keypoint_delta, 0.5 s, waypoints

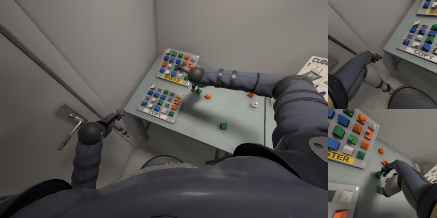R 194 569 458, 0 100 0, 65 0 76, 39, tips 15 20 124, 24 74 125, 7 73 125, -10 40 66, -22 39 60. L -204 559 209, 33 94 1, 52 -17 -84, 96, tips 15 12 123, 21 -106 124, 4 -106 125, -13 -107 122, -28 -104 102. Base. Camera 652, 0 88 48, 100 0 0

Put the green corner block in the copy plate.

R544524529494501501506500502t500501500i500500500m500500500r500500500l500500499 L500500500 B500500500
